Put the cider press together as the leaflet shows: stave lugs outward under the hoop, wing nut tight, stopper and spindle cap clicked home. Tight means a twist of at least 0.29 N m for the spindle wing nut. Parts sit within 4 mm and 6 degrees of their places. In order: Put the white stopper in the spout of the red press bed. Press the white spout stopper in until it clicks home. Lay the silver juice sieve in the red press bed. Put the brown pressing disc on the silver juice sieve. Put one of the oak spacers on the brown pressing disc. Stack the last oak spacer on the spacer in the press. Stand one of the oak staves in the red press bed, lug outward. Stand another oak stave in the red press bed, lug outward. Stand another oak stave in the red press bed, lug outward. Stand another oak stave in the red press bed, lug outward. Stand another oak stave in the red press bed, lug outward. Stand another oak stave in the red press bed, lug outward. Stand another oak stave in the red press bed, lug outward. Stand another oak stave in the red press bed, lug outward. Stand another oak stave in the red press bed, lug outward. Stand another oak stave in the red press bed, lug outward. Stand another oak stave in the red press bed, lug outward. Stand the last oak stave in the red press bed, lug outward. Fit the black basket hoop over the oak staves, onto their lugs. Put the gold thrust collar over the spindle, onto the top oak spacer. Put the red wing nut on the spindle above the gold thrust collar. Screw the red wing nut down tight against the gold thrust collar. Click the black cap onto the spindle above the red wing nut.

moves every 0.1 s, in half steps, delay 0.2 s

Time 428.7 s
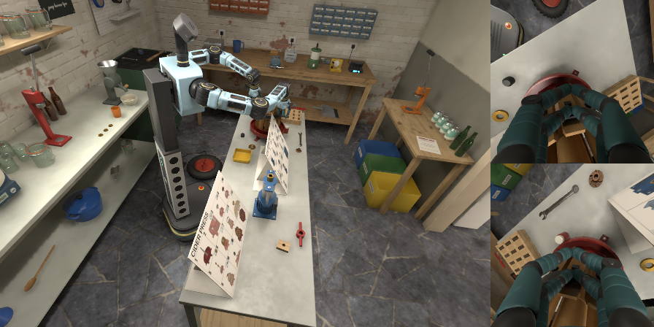C542 R577709609518597519439526425000t519493630i519506630m481507631r481494631e526657533 L531709646515597521560474575000t519505630i519492631m481493631r481507631e457640672

R483508513 L503510490
R485508513 L503508490
R485508513 L505508490
R485510513 L505510490
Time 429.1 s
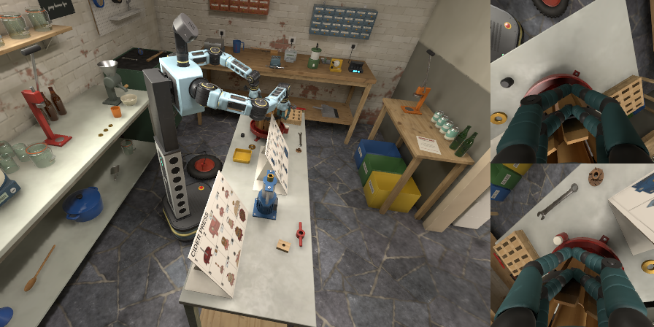C542 R577711609518597519439526425000t519493630i519506630m481507631r481494631e526658533 L531711646515597521560474575000t519505630i519492630m481493631r481507631e457641671

Lr500495498
R500498502500500500500t500502499m500496499 L500500502500500500500
R500498502
hold
